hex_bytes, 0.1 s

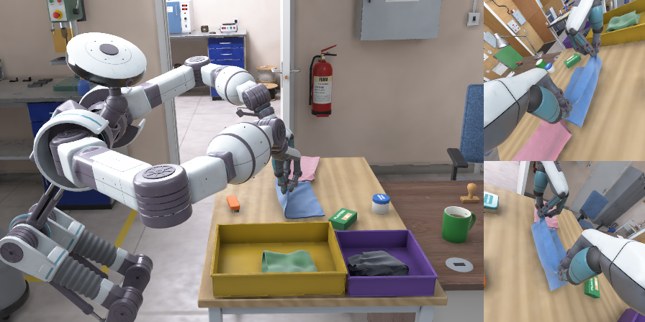R 124 646 1402, 2 100 2, 65 -3 76, 0, tips 21 44 155, 31 61 154, 6 61 154. L 119 645 1618, 2 100 -1, -76 3 65, 0, tips 20 -49 153, 33 -56 153, 6 -66 154. Base. Camera 757, -1 37 93, 100 3 0

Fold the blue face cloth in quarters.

7B3847846814801804FFF8008008008008008008008008007C47B48487F17EB803FFF800800800800800800800800800800800800
